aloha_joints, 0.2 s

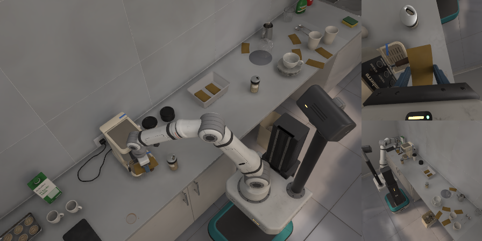R joints 51 25 93 0 61 144, 408 -423 213, 1 0 -100, 26 97 0, 58. Torso joints 543. Base. Camera 647 333 1534, -33 -50 -80, -75 66 -11
[0.885, 0.438, 1.630, 0.007, 1.072, 2.517, 0.53, 0.543, 0.000, 0.000, 0.000]

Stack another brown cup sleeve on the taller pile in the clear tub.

[0.988, 0.359, 1.756, 0.004, 1.033, 2.537, 0.44, 0.543, 0.000, 0.000, 0.000]
